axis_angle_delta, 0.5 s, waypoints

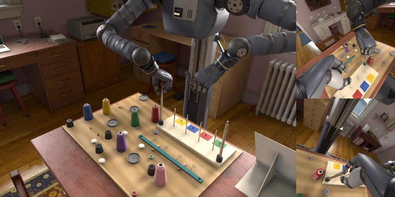R 314 32 224, 0 1 -100, -90 45 0, 8, tips 14 31 125, 15 63 125, 6 43 74, -10 40 66, -21 39 59. L 303 212 299, -28 -26 -93, -87 47 13, 7, tips 15 -31 125, 16 -62 125, 7 -44 74, -10 -40 66, -21 -39 60. Base. Camera 1048 582 746, -65 -56 -52, -65 76 -1

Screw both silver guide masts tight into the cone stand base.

right position: 0.0 0.0 0.0; thumb: 0.0 0.0 0.0; index: 0.0 0.0 0.0; middle: 0.0 0.0 -0.1; ring: 0.0 0.0 0.0; little: 0.0 0.0 0.0
left position: 7.7 8.1 0.3; rotation: 0.48 -0.30 0.82 34.6; thumb: 0.0 0.0 0.0; index: 0.0 0.1 0.0; middle: 0.0 -0.1 0.0; ring: 0.0 0.0 0.0; little: 0.0 0.0 0.0
base: 0.0 0.0 0.0
